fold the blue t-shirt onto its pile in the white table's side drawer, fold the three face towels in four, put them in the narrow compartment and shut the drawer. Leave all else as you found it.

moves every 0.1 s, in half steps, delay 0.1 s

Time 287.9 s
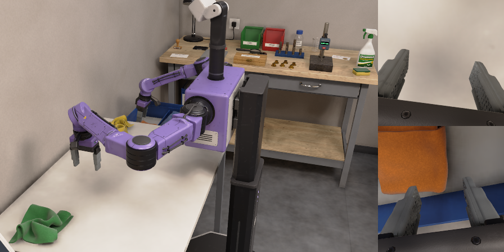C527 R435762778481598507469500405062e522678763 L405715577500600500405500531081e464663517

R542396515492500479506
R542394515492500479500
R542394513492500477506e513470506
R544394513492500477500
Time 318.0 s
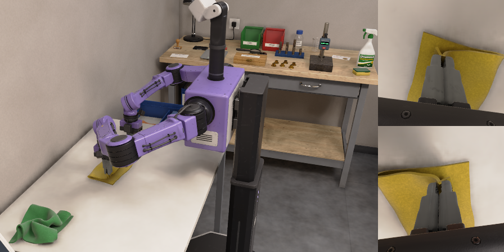C527 R435745666498600492595499470005e486679738 L417745611500600500405500531004e447672534

R516530494500496500500 L502528494499496498500
R516532494500494500500e506522500 L502532492500494500500
R516532494 L502532492
R517532493500494500500 L502532492500496500500
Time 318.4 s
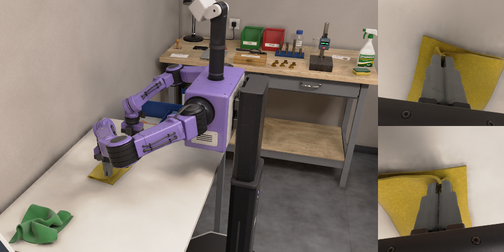C527 R437749666498600492596499471005e486681738 L417749610500600500404500529004e447673534

R514524496 L502522494
hold
hold
hold
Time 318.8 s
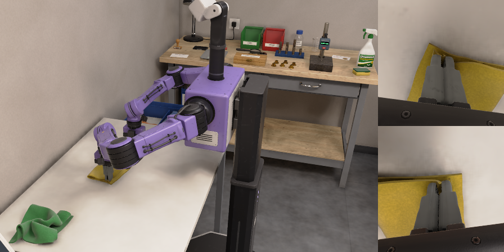C527 R439752665498600491596500473006e487683738 L418752609500600500404500528004e447674534

hold
R504502499500500500504 L502502499500498500510
R507502498500500500511 L505502497500498500513
R509502497 L509500497
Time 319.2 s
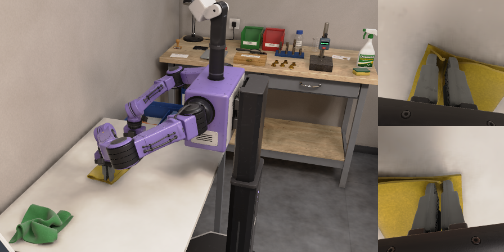C527 R439752665498600491596500474017e487683738 L418752609500600500404500527017e447674534

R509500497500500500509 L511500497500500500509
R511500497 L511500497
R511500497500500500509 L511500497500500500508
R512500495 L511500497
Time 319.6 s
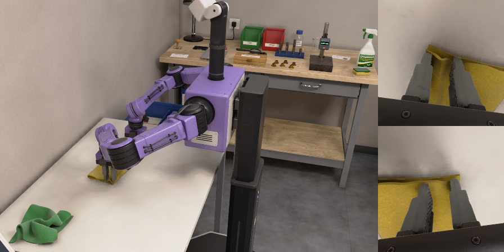C527 R441752664498600491596500474034e487683738 L419752609500600500404500527034e448674533

R510496495 L511496497500500500503
R509476497e499492502 L507476496e507498492
R507454498501500498506e498480506 L506454495498500499503
R504434499e498470508 L504434495
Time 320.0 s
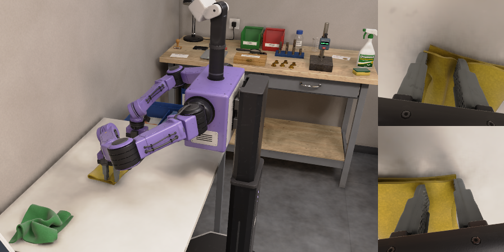C527 R442751664498600491596500474041e487682739 L421751608500600500404500527040e449673532

R502426499500504500500 L502428492
R497436491500516500500 L496438484
R491452483500530500504 L493450473
R487466475500542500500 L488462465
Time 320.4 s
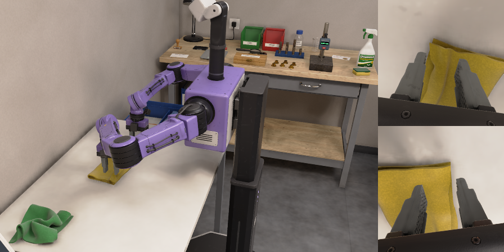C527 R442740663497600492595500468045e486676739 L421740606500600500404500527040e451670529

R481474471500548500500e478474477 L487468461
R482474470500550500500e478478475 L485470460
R481476471500550500504e479482473 L487470461
R481474471500550500500 L485468460
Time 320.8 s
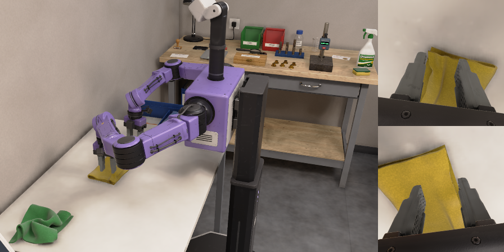C527 R440736658496600493583500445049e483672736 L419735600500600500404500527040e454668525

R481476471500550500500 L485470458
R484476470500550500500 L485470458
R483474472500550500504e480472469 L487470459
R483474472500550500500e480472469 L487470461
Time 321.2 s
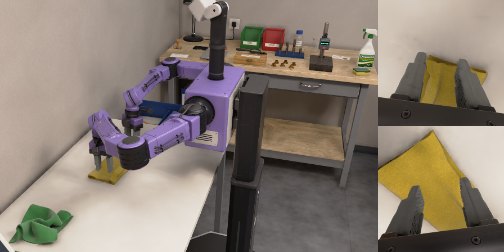C527 R437732654494600494566500425053e479668731 L416730594500600500404500527040e458666522

R483474472500550500500e483474468 L487470461
R481474471499552502500e483472466 L485470460500500500500
R482474470499552502504e484472468 L485468460
R482476470499552502500 L485470458e524496484
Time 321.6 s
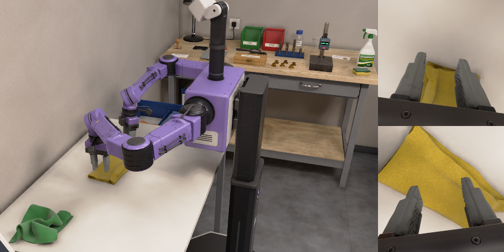C527 R435729650493600496547500412057e477664727 L415726589500600500404500527040e461665520

R483476472500550500500 L487470459
R483476472500550500500 L487472459
R483474472500550500504 L485470460
R483474472500550500500 L485468460
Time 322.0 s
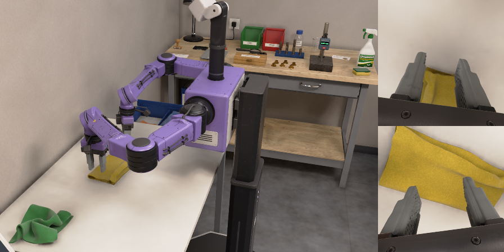C527 R432725645492600499518500402061e475659720 L412721581500600500404500527040e465665516

R483474472499550502500 L485468460
R483474472498550501500 L487470459
R483476472499550502504e493472460 L487470459
R483474472498550499500e493478460 L487470461
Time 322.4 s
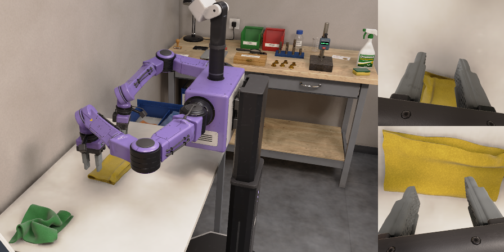C527 R429721641491600500491500400065e473653714 L410717575500600500404500527040e468664515

R485476473500548500500 L486472462
R487482480500536500500 L490478472
hold
L498494493
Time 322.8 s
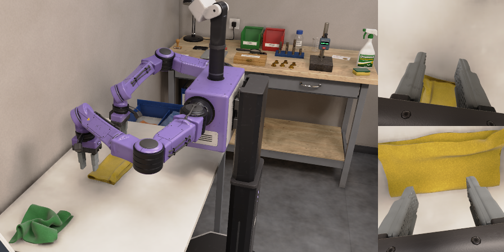C527 R427718637492600502470500404065e473651708 L408713570500600500404500527040e470664514

hold
hold
R494528505501502504500
R488558507502502507500e494528498
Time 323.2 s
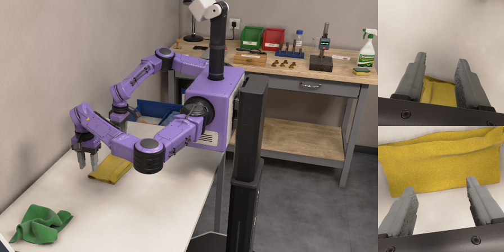C527 R427718637491600502469500405065e472650708 L408713570500600500404500527040e470664514

R481584509503502509500e492546498
R478594510503502509500
R476598512503502511500
R478598510503504511500e494552492
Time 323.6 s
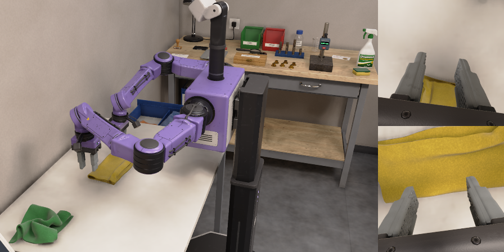C527 R423731639487599504468500405065e471657707 L408713570500600500404500527040e470664514

R478598510503504511500
R480594511503504511500
R483576507
R491554503
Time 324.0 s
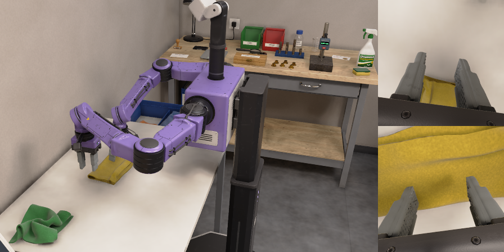C527 R420746640482598506466500406065e471665705 L408713570500600500404500527040e470663514

R496536501
R499526502
R500522500e501518498
R499520502
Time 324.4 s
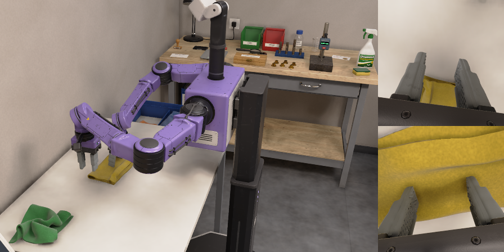C527 R420751641481598506466500406065e470667704 L408713570500600500404500527040e470663514

R500516500
hold
hold
hold
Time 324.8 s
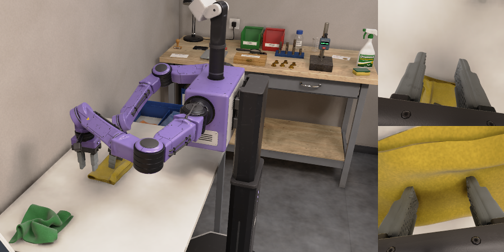C527 R420752640481598506466499406065e471669704 L408713570500600500404500527040e470663514

hold
R502502501500500500490
R502502501500500500490
hold
hold
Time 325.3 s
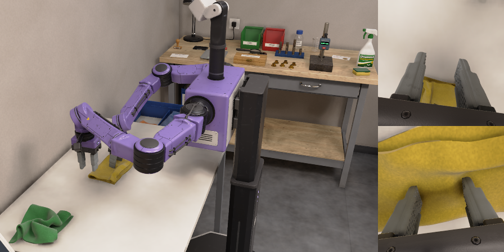C527 R420752640481598506466499406055e471668704 L408713570500600500404500527040e470663514

R500502500500500500490
R500504500500500500490
R500504500500500500493
hold
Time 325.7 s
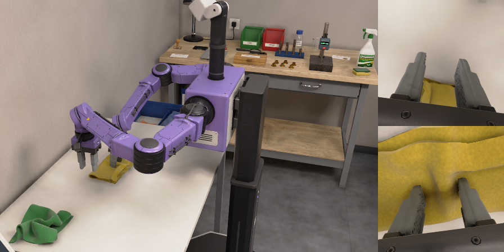C527 R420752640481598506466499406045e471668704 L408713570500600500404500527040e470663514

hold
hold
R500502500500500500492
hold
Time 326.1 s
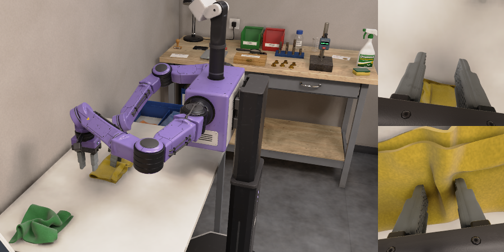C527 R420752640481598506466499406030e471669704 L408713570500600500404500527040e470663514

R500502500500500500490
R500502500500500500490
R500504500500500500494
hold
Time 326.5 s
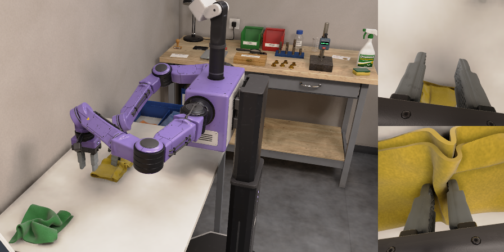C527 R420752640481598506466499406015e471668704 L408713570500600500404500527040e470663514

R501504502500500500492
R501502502500500500492
R501502502500500500495
R500502500500500500495
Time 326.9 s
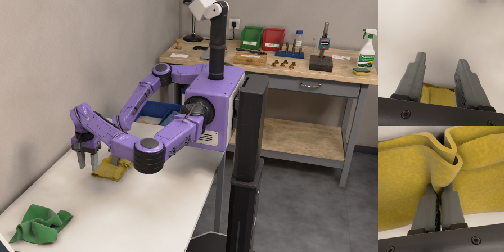C527 R420752640480598506466499406008e471668704 L408713570500600500404500527040e470663514

hold
R500504500
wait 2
R500486500
R500470500
R500454500e500476508
R500448500e502474509
